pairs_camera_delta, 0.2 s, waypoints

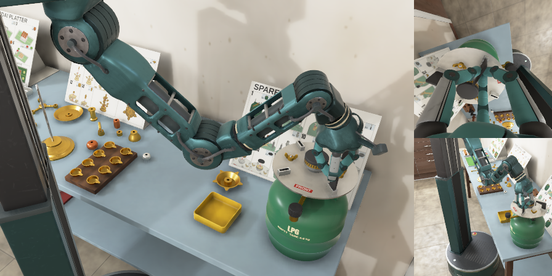R 285 80 916, 7 78 62, -97 20 -15, 2, tips 0 -12 152, 7 4 151, -7 4 150. Base. Camera 928, 0 -80 -61

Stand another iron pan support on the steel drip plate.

position x=+0 y=+0 z=+0 grip=-1 thumb thumb_x=+0 thumb_y=-1 thumb_z=+0 index index_x=+0 index_y=+0 index_z=+0 middle middle_x=-1 middle_y=+0 middle_z=+1 | base forward=+0 left=+0 turn_left=+0.0
